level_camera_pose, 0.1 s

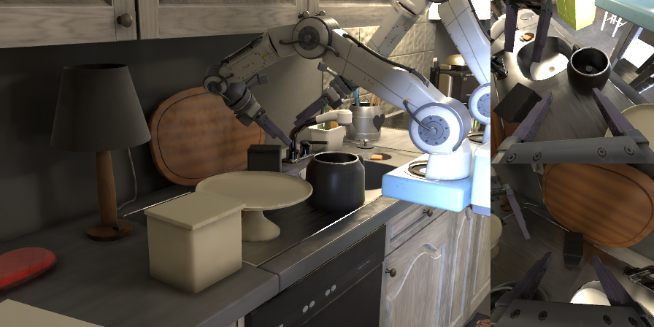R 159 315 1600, -76 64 12, 16 0 99, 80. L 91 334 1453, 67 69 26, 36 0 -93, 80. Camera 521, 0 27 96, 100 1 0
R540579650424564512516500599080 L523584613567569526536500407080

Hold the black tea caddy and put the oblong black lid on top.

done
